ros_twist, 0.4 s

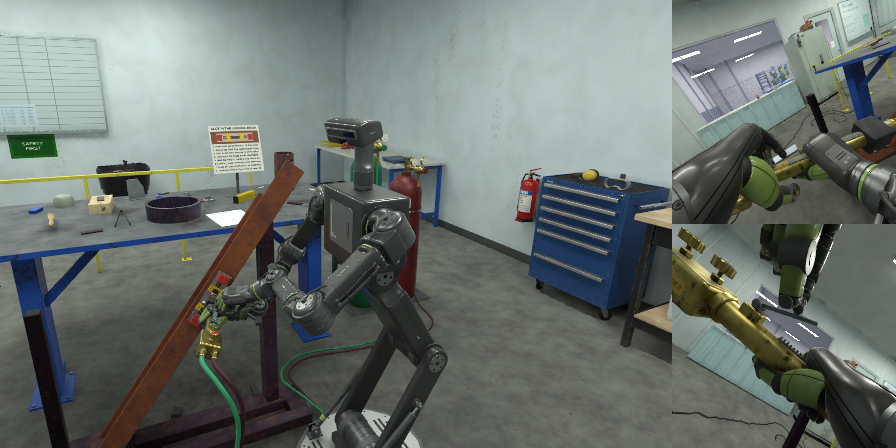R 543 -201 807, 81 7 -58, 59 0 81, 0, tips 76 58 100, 20 34 82, 6 28 75, -8 25 73, -19 25 74. L 457 -135 898, 31 -37 -87, -87 24 -42, 25, tips 15 -19 125, 15 -74 125, 6 -43 74, -10 -40 66, -22 -39 59. Base. Camera 700 1199 1606, -42 -86 -29, -90 43 1

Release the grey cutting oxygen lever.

right_twist: {linear: {x: 0.016, y: 0.066, z: 0.011}, angular: {x: 0.00, y: 0.00, z: 0.00}}
right_gripper: {position: 0.000}
right_thumb: {thumb_x: 0.000, thumb_y: 0.000, thumb_z: 0.000}
right_index: {index_x: 0.000, index_y: 0.000, index_z: 0.000}
right_middle: {middle_x: 0.000, middle_y: 0.000, middle_z: 0.000}
right_ring: {ring_x: 0.000, ring_y: 0.000, ring_z: 0.000}
right_little: {little_x: 0.000, little_y: 0.000, little_z: 0.000}
left_twist: {linear: {x: -0.002, y: 0.063, z: 0.046}, angular: {x: 0.00, y: 0.00, z: 0.00}}
left_gripper: {position: 0.026}
left_thumb: {thumb_x: 0.000, thumb_y: 0.000, thumb_z: 0.000}
left_index: {index_x: 0.000, index_y: 0.000, index_z: 0.000}
left_middle: {middle_x: 0.000, middle_y: 0.000, middle_z: 0.000}
left_ring: {ring_x: 0.000, ring_y: 0.000, ring_z: 0.000}
left_little: {little_x: 0.000, little_y: 0.000, little_z: 0.000}
cmd_vel: {linear: {x: 0.000, y: 0.000}, angular: {z: 0.000}}
